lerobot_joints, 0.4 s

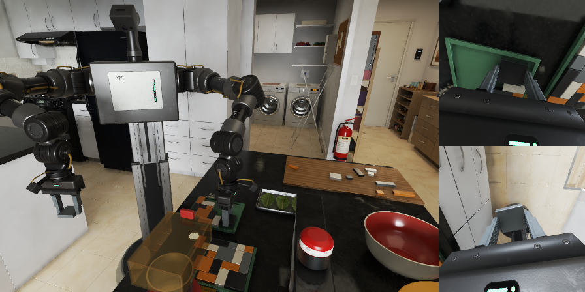R joints 95 26 -114 99 -67 1 -4, 521 -208 1013, 0 0 -100, -25 -97 0, 51. L joints 90 30 -127 80 -54 7 23, 571 314 938, 0 0 -100, 87 -49 0, 51. Torso joints 886. Base. Camera 1272 142 1496, -91 18 -36, 20 98 0
{"right_j1.pos": 94.7, "right_j2.pos": 26.1, "right_j3.pos": -114.4, "right_j4.pos": 98.7, "right_j5.pos": -67.4, "right_j6.pos": 0.9, "right_j7.pos": -3.7, "right_grip.pos": 46, "left_j1.pos": 90.5, "left_j2.pos": 29.9, "left_j3.pos": -126.8, "left_j4.pos": 79.6, "left_j5.pos": -54.0, "left_j6.pos": 6.6, "left_j7.pos": 22.6, "left_grip.pos": 46, "t1.pos": 886.0, "forward.pos": 0.0, "left.pos": 0.0, "turn_left.pos": 0.0}

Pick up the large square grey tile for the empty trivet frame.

{"right_j1.pos": 94.7, "right_j2.pos": 26.2, "right_j3.pos": -114.3, "right_j4.pos": 98.8, "right_j5.pos": -67.4, "right_j6.pos": 0.9, "right_j7.pos": -3.6, "right_grip.pos": 43, "left_j1.pos": 89.7, "left_j2.pos": 29.7, "left_j3.pos": -126.8, "left_j4.pos": 78.9, "left_j5.pos": -53.5, "left_j6.pos": 6.4, "left_j7.pos": 22.4, "left_grip.pos": 55, "t1.pos": 886.0, "forward.pos": 0.1, "left.pos": 0.0, "turn_left.pos": 0.0}
